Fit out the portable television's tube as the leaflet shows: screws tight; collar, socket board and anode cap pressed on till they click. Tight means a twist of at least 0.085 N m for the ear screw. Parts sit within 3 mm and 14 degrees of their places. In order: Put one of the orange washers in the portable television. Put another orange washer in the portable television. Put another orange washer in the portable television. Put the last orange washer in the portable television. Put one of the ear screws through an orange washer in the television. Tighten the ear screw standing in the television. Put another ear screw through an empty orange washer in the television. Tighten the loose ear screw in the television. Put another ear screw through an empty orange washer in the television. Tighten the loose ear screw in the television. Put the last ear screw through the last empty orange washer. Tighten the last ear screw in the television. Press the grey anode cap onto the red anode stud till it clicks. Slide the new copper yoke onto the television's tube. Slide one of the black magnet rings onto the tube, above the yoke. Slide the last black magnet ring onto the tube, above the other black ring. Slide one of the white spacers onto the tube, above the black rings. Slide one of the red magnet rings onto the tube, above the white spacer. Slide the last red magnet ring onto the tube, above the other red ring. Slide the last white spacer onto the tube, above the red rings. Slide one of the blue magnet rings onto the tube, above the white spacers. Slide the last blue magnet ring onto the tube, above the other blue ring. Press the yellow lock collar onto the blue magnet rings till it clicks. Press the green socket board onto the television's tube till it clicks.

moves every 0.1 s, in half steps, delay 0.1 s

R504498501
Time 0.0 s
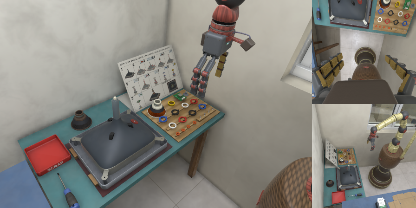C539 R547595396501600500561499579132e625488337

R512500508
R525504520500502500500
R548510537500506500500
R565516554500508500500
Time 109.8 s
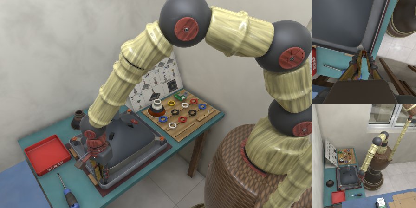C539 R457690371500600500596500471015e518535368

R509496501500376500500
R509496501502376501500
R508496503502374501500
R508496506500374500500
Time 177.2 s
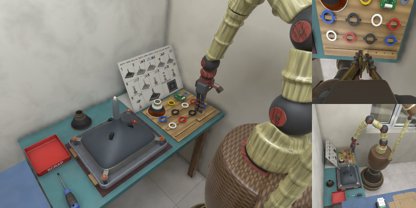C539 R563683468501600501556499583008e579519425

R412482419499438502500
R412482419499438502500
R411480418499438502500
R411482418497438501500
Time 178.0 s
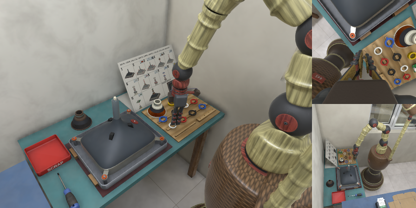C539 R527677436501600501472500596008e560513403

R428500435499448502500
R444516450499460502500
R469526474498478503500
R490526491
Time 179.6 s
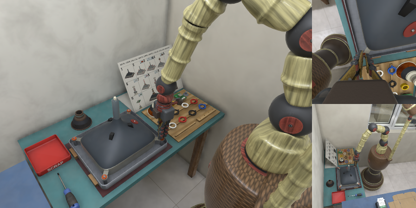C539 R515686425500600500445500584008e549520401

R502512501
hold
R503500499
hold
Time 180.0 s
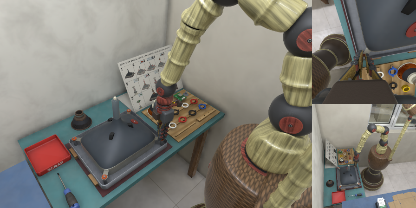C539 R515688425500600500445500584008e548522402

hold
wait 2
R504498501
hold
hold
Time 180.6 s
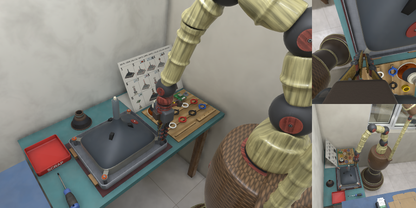C539 R515688425500600500445500584008e548522402

hold
R503500499
R503504499
R501508498
R503508499
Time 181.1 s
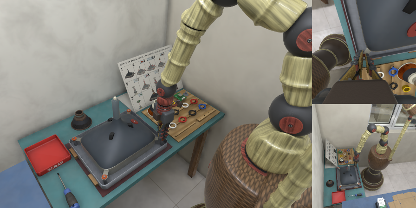C539 R515689425500600500445500584008e547523402

hold
R501504498500508500500
R502504501499546502500
R501504503499586502500
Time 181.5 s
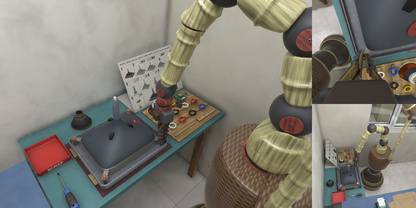C539 R515689425500600501456500590008e547523402

R501504506499610502500
R501504506499616502500
R504504505499618502500
R504504505499618502500
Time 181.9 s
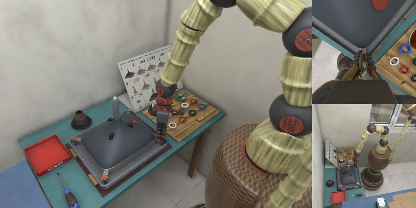C539 R515690427500600500542500591008e547523403

R506504506499616502500
R507504504499616502500
R507504504499618502500
R508504503500618500500
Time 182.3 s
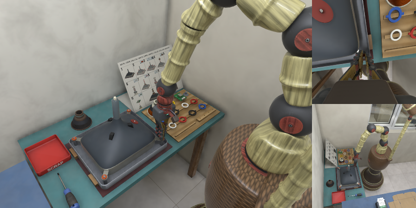C539 R516690427500600500591500540008e547523404

R509504501500616500500
R509504501500616500500
R510504500500618500500
R508504498500618500500
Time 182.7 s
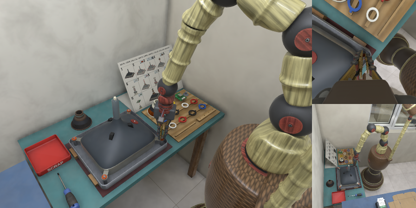C539 R517690427500600500587500451008e548523404

R509504497500616500500
R508504496500616500500
R508504496500618500500
R506504494500618500500
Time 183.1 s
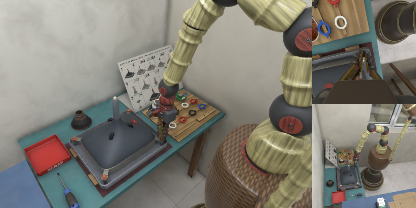C539 R518690427500600500534500406008e548523404

R506504494500616500500
R504504493500608500510
R505504496500572500507
R504504498500530500500
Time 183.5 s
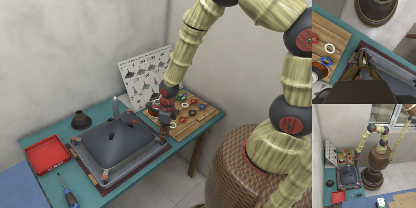C539 R518690425500600500463500407009e548522403

hold
hold
hold
R506504499498492499500
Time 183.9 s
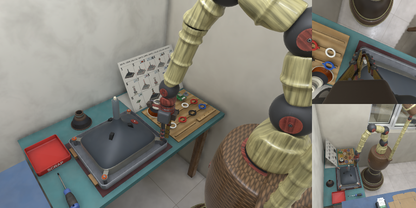C539 R518690426500600500463500407014e548522403

R504502501500452500500
R504502505501406498500
R500496507500380500500
R498496506500376500500
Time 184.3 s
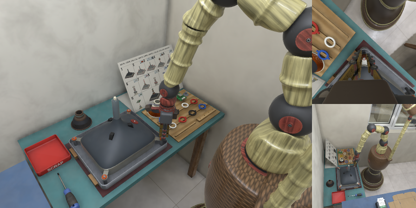C539 R518690426500600500516500401015e548523404

R497496505500376500500
R496496502502374501500
R497498501500374500500
R498498499500376500500
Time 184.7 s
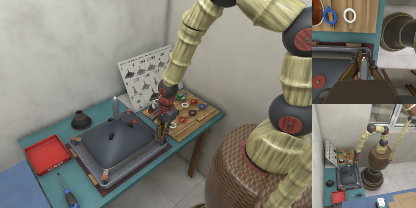C539 R517690427500600500587500450015e548523404

R498496499500376500500
R499496497502374501500
R501498498502374501500
R502498497501376498500
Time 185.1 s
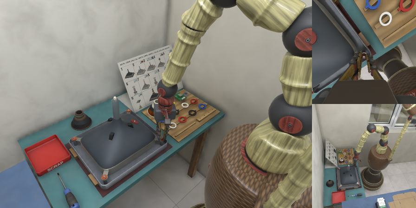C539 R517690426500600500593500536015e548523404

R501496498501376498500
R503496499500376500500
R506498499500376500500
R507498500500376500500
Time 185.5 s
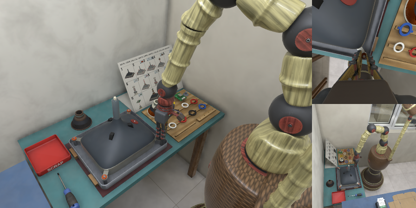C539 R517690426500600500532500595015e547523403

R504498501502374501500
R503496502502374501500
R503496502500376500500
R504496505501376498500
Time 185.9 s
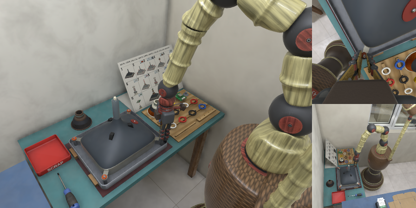C539 R517690426500600500438500578015e548523404

R501498506500374500500
R499498504500374500500
R498498503502376501500
R499496502502376501500
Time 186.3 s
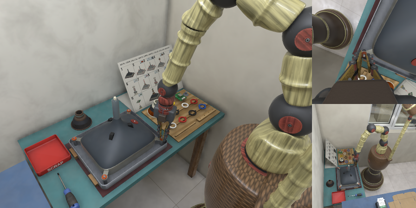C539 R517691427500600500401500512015e548523404

R497494501502376501500
R496494502500382500485
R497494501500424500500
R500496500500470500500
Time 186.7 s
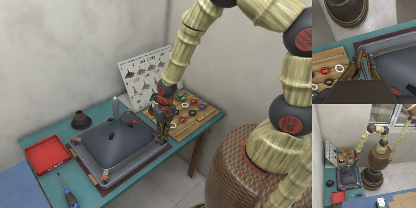C539 R516690427500600500420500440015e548523404

hold
hold
hold
hold
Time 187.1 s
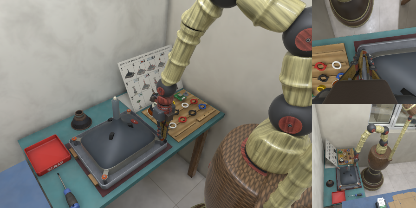C539 R516690427500600500421500439008e548523404

hold
hold
hold
R506498502500548500500
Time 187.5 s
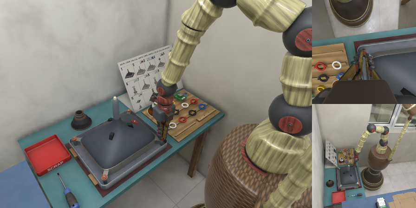C539 R516690427500600500421500439008e548523404

R508498503500598500500
R511498502500624500500
R512498501500624500500
R510498499500624500500
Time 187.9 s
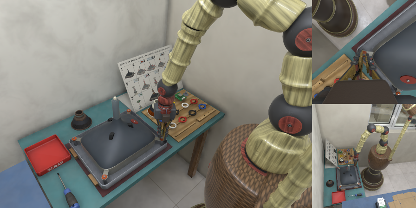C539 R517690427500600500401500511008e548523404

R511498498498624499500
R509498497497626501500
R509498494497626501500
R507498493500624500500
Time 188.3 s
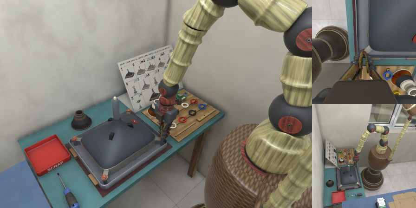C539 R518690427499600500446500584008e549523404

R507498493498624499500
R506498492497626501500
R503498492497626501500
R503498492497624501500
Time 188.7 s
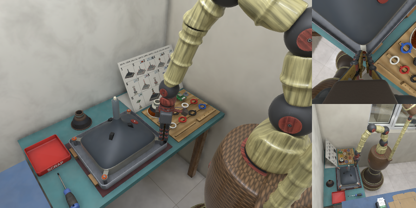C539 R518690426500600501531500595008e548523403

R500498493497624501500
R499498494497626501500
R499498494497626501500
R498498496497624501500
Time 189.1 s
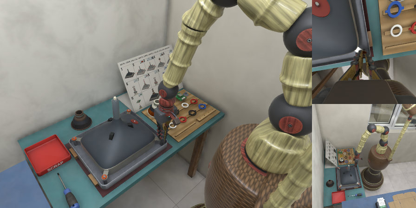C539 R517690425500600500593500536008e548523403

R497498498499624502500
R496498499499626502500
R497498501499626502500
R496498502497624501500
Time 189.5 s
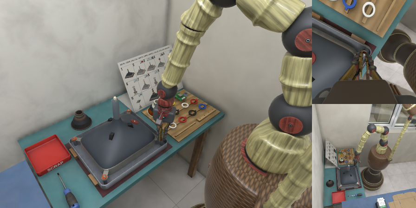C539 R516690425500600500587500451008e547523403

R498498503499624502500
R499498504499626502500
R501498506500626500500
R503498507500626500500
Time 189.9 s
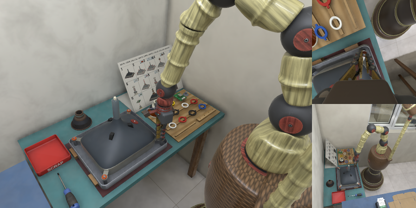C539 R515690426500600500506500400008e546523403

R503498507500616500510
R504498505499576502507
hold
hold
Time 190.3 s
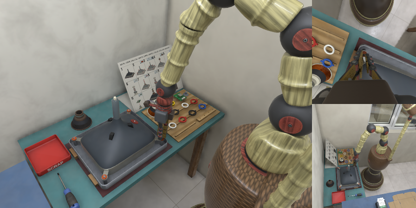C539 R515690427500600500462500407008e547523404

R503496499
hold
R500496500500492500500
R501496498500452500500
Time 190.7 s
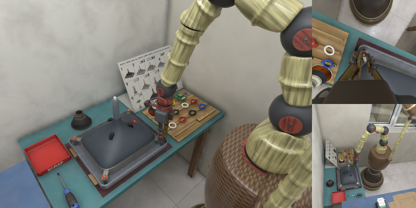C539 R515690427500600500464500407015e547523404

R501496496500406500500
R503496492502380501500
R503496492502376501500
R504496493501376498500
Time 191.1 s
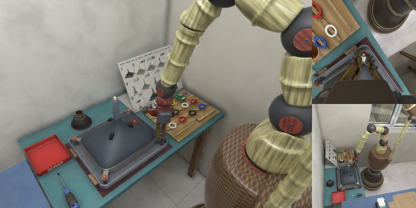C539 R515690425500600500537500407015e547523403

R506496494501374498500
R508498496500374500500
R509498497500376500500
R510498499500376500500
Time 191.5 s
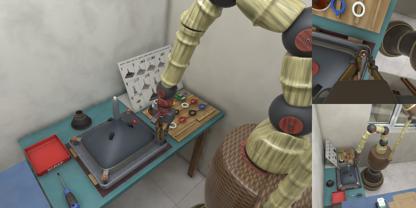C539 R516690424500600500596500470015e547523402

R509496501500376500500
R509496501500376500500
R508498503500374500500
R509498504500374500500
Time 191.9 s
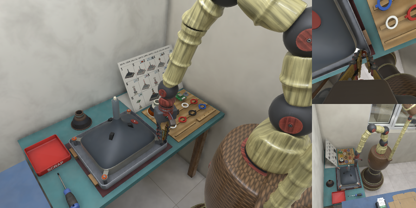C539 R518690425500600500577500564015e548522403

R508498506501376498500
R506496506503376499500
R503498507502374501500
R503496507500374500500
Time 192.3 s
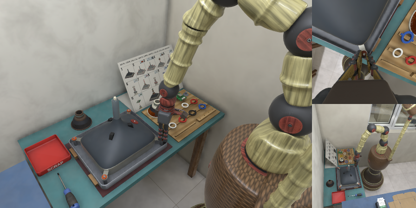C539 R518690426500600500499500600015e548523403

R502498508500376500500
R500496507500376500500
R498498506502376501500
R497496505503374499500
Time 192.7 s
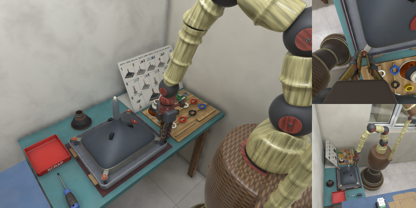C539 R518690427500600500422500563015e548523404

R496496502503374499500
R496496502500376500500
R496498499500376500500
R496498499500376500500
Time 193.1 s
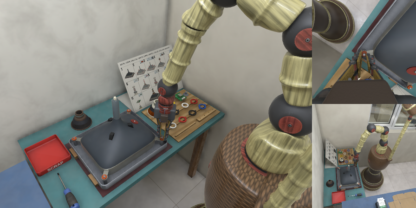C539 R517690428500600500400500490015e548523404

R497498498502382501485
R498498499502424501500
R500498500500470500500
hold
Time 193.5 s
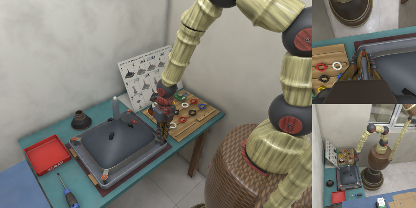C539 R516690427500600500421500438013e547523404

hold
hold
hold
hold
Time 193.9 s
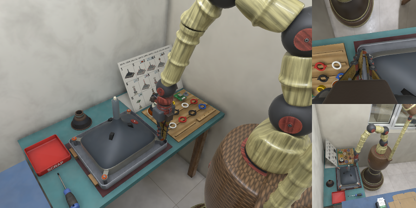C539 R516690427500600500421500439008e547524404

hold
hold
R506496502500548500500
R509496501500598500500
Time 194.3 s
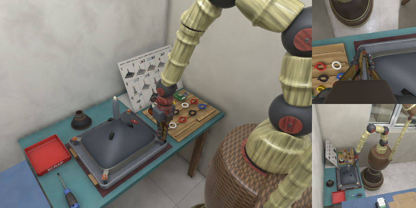C539 R516690427500600500415500448008e547524404

R511496502500624500500
R510496499500624500500
R511496498500624500500
R509498497499624502500
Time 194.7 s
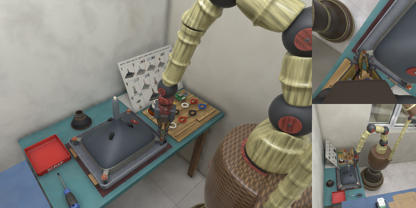C539 R517690427500600501410500543008e548523404

R509498497497624501500
R509498494497626501500
R507498493498626499500
R506498492498624499500
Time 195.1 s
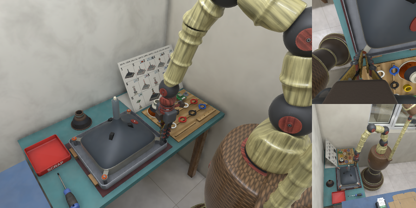C539 R518691427500600501465499594008e548523404

R504498493497624501500
R503498492497624501500
R500496493497626501500
R500496493497626501500
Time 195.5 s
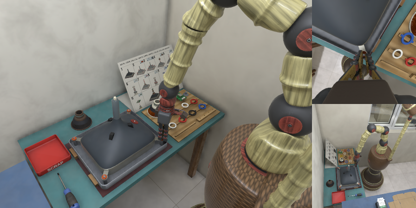C539 R518691425500600501551499586008e548523403

R499496494499626502500
R498496496499624502500
R497496498499624502500
R497496498499626502500
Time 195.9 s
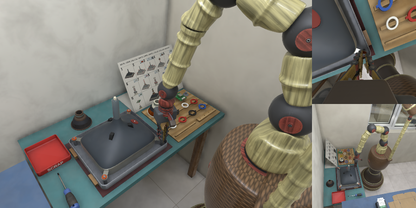C539 R517691424500600501599500516008e547523403

R496496499499626502500
R496496502499624502500
R498496503499624502500
R499496504499626502500
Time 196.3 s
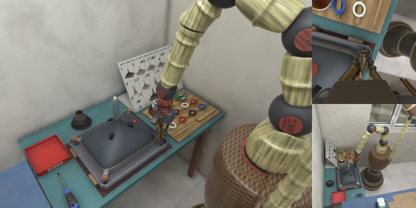C539 R515691425500600500575500433008e546523403

R499496504499626502500
R501496506499626502500
R503496507500624500500
R504496505500616500510
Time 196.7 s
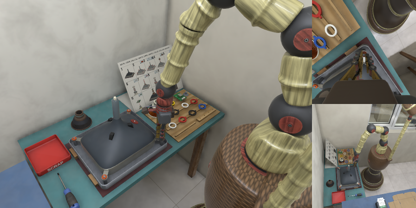C539 R515691426500600500485500401008e547524404

R505496503500576500507
hold
R503496499500506500500
hold
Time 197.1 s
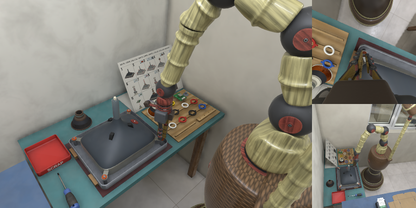C539 R515691427500600500462500408015e547524404

hold
hold
hold
R502498501500490500500
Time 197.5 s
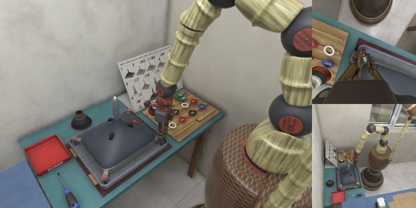C539 R515691426500600500462500407015e547524404

R501498498500450500500
R501496496502406501500
R502496494502380501500
R504496493500376500500
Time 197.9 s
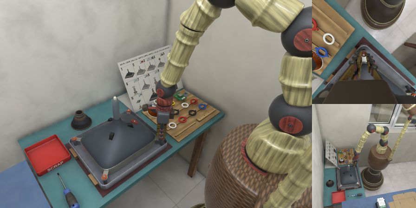C539 R515690426500600500527500404015e547523403

R504498493500376500500
R506498494500376500500
R508496496500374500500
R509496497500374500500
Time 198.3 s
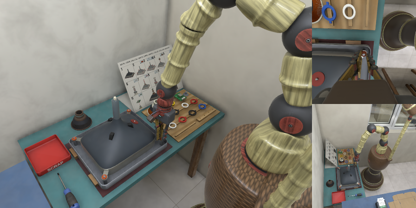C539 R516690424500600500587500450015e547523403

R508498498502376501500
R509498501502376501500
R509498501501374498500
R509498504501374498500
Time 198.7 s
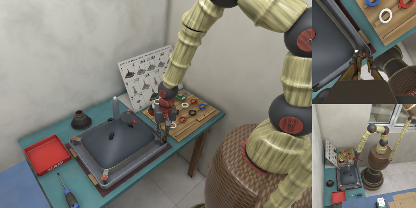C539 R517690424500600500593500536015e548523402

R509498504500376500500
R508496506500376500500
R506496506500374500500
R503498507502374501500
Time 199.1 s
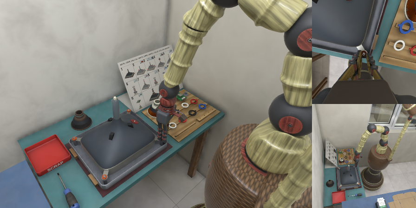C539 R518690425500600500531500595015e548523403

R503498507502376501500
R501496506503376499500
R500498507501376498500
R498498506501374498500
